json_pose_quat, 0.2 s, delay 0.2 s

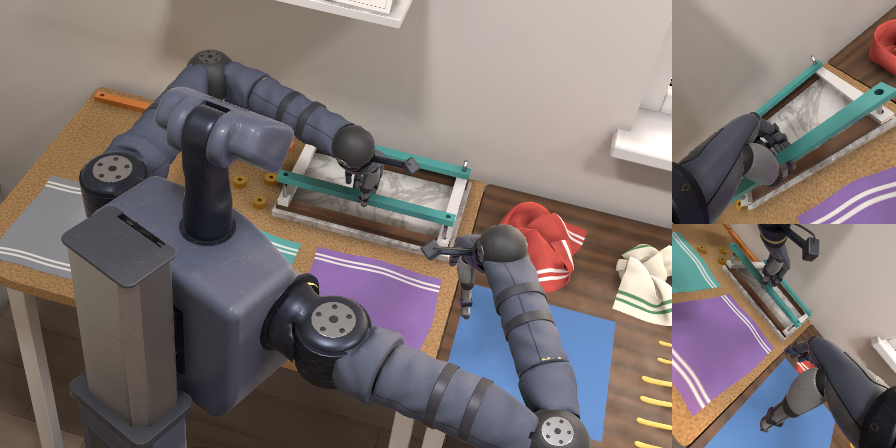R 405 -245 932, 0 0 -100, 74 67 0, 96, tips 15 -12 123, 21 106 124, 4 106 125, -13 107 122, -28 104 102. L 519 41 884, 0 0 -100, -93 -37 0, 16, tips 15 -31 124, 21 -63 125, 4 -63 125, -12 -62 121, -28 -60 109. Base. Camera -675 -733 2144, 59 42 -69, 63 -77 8
{"right": {"position": [0.405, -0.245, 0.932], "rotation": [0.000, -0.408, -0.913, 0.000], "gripper": 0.096, "thumb": [0.015, -0.012, 0.123], "index": [0.021, 0.106, 0.124], "middle": [0.004, 0.106, 0.125], "ring": [-0.013, 0.107, 0.122], "little": [-0.028, 0.104, 0.102]}, "left": {"position": [0.519, 0.041, 0.884], "rotation": [0.001, -0.827, 0.562, 0.001], "gripper": 0.016, "thumb": [0.015, -0.031, 0.124], "index": [0.021, -0.063, 0.125], "middle": [0.004, -0.063, 0.125], "ring": [-0.012, -0.062, 0.121], "little": [-0.028, -0.060, 0.109]}, "base": [0.000, 0.000, 0.000]}

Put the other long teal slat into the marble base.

{"left": {"position": [0.519, 0.041, 0.878], "gripper": 0.001, "thumb": [0.015, -0.059, 0.113], "index": [0.020, -0.046, 0.119], "middle": [0.004, -0.055, 0.122], "ring": [-0.012, -0.057, 0.120], "little": [-0.028, -0.061, 0.109]}}
